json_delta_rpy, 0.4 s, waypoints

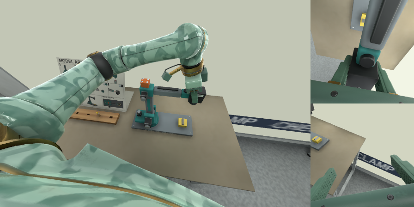R 290 -470 353, 77 40 -50, 61 -69 38, 110. L 448 -19 267, 8 -33 -94, 97 22 0, 42. Base. Head 21 52. Camera 125 27 580, 57 22 -79, 36 -93 0

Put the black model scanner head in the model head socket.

{"right": {"position": {"x": 0.1, "y": -0.6, "z": -0.3}, "rotation": {"roll": 0.1, "pitch": 0.0, "yaw": 0.0}}, "left": {"position": {"x": 0.6, "y": -1.5, "z": 0.1}, "rotation": {"roll": 0.0, "pitch": 0.0, "yaw": -0.5}, "grip": 0.60}, "base": {"forward": 0.1, "left": -0.2, "turn_left": 0.0}}
